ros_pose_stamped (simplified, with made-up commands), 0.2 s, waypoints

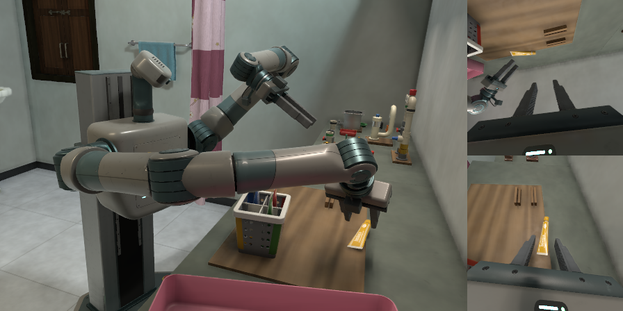R 735 124 87, -8 66 -75, 99 12 0, 51. L 508 246 273, 81 19 -55, -23 97 -1, 42. Base. Camera 980 -692 486, -59 75 -30, 77 63 4
right_pose: {position: {x: 0.7348, y: 0.1242, z: 0.0869}, orientation: {x: -0.623, y: -0.698, z: -0.234, w: 0.266}}
right_gripper: {position: 0.0510}
left_pose: {position: {x: 0.5080, y: 0.2458, z: 0.2731}, orientation: {x: -0.105, y: 0.874, z: 0.052, w: 0.472}}
left_gripper: {position: 0.0421}
base: {forward: 0.0000, left: 0.0000, turn_left: 0.000}

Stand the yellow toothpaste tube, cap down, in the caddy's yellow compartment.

right_pose: {position: {x: 0.7350, y: 0.1235, z: 0.0728}, orientation: {x: -0.623, y: -0.698, z: -0.234, w: 0.266}}
left_pose: {position: {x: 0.5080, y: 0.2459, z: 0.2732}, orientation: {x: -0.104, y: 0.874, z: 0.053, w: 0.472}}
